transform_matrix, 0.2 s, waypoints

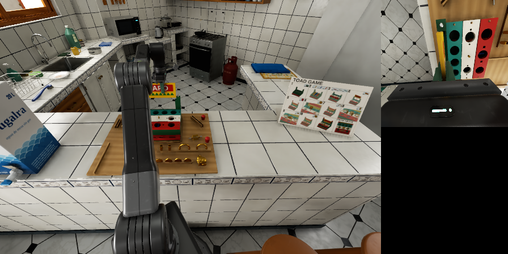R 689 -339 222, 0 0 -100, -86 51 0, 6. Base. Head -32 42. Camera -96 -46 675, 63 -39 -67, -53 -85 0
matrix: -0.511 -0.860 0.002 0.689 -0.860 0.511 0.001 -0.339 -0.002 -0.001 -1.000 0.222; gripper: 0.006
base: 0.000 0.000 0.000
head: -0.555 0.734

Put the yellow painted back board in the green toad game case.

matrix: -0.511 -0.860 0.003 0.689 -0.860 0.511 0.002 -0.338 -0.003 -0.002 -1.000 0.207; gripper: 0.000
